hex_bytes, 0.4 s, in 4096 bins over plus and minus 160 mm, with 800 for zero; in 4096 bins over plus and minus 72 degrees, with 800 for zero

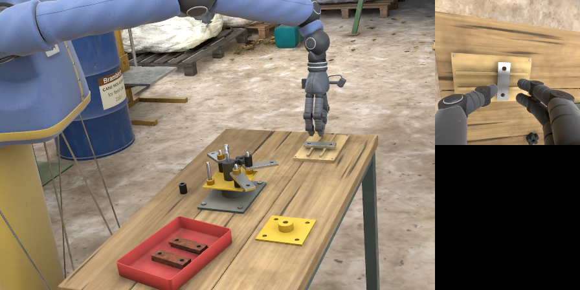R 227 731 1858, -7 99 -15, -41 -17 -90, 34, tips 0 -29 176, 15 28 178, -15 28 178. Base. Camera 816, -5 37 93, 99 12 0

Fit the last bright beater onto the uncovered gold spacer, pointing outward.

8027C99A6800800800C5F800800800800800800800800800800800800
